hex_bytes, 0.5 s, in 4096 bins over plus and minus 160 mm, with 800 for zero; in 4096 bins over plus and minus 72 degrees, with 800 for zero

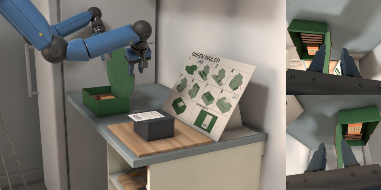R -30 305 1484, -12 80 59, -91 16 -39, 36. L -176 299 1794, 30 90 -30, 89 -15 43, 36. Base. Camera 1350, 0 27 96, 100 0 0

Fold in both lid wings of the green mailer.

8057FF8128008008009DF7FD8108028008008009D18057FF800
